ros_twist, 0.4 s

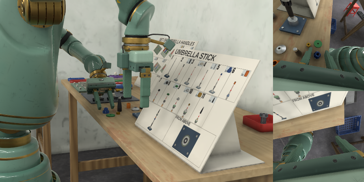R 291 -407 161, 0 0 -100, 0 -100 0, 110. L 349 55 30, 0 -73 -68, -100 0 0, 41. Base. Camera -28 -1226 353, 36 91 -19, 93 -36 1

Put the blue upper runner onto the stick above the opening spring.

right_twist: {linear: {x: 0.000, y: 0.000, z: 0.000}, angular: {x: 0.00, y: 0.00, z: 0.00}}
right_gripper: {position: 0.110}
left_twist: {linear: {x: 0.001, y: 0.000, z: -0.004}, angular: {x: 0.00, y: 0.00, z: 0.00}}
left_gripper: {position: 0.008}
cmd_vel: {linear: {x: 0.000, y: 0.000}, angular: {z: 0.000}}
